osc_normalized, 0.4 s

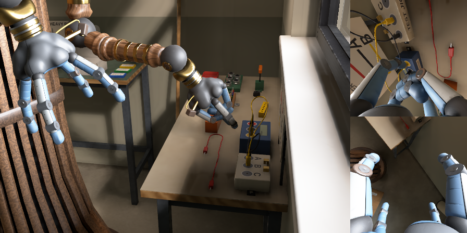R 478 -227 1179, 27 21 -94, 49 -87 -5, 195, tips 0 -110 179, 109 0 179, 0 109 179, -109 0 179. L 606 295 969, 53 34 -78, -47 -64 -60, 0, tips 0 -26 137, 22 0 179, 0 24 95, -22 0 179. Camera 1108 -756 1507, -52 75 -40, 83 55 -4

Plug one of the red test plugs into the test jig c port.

[0.002, -0.001, -0.001, 0.000, 0.000, 0.000, -1.00, 0.000, 0.000, 0.000, 0.000, 0.000, 0.000, 0.000, 0.000, 0.000, 0.000, 0.000, 0.000, -0.033, -0.263, 0.048, -0.663, -0.058, 0.209, 1.00, 0.000, 0.000, 0.000, 0.000, 0.000, 0.000, 0.000, 0.000, 0.000, 0.000, 0.000, 0.000]
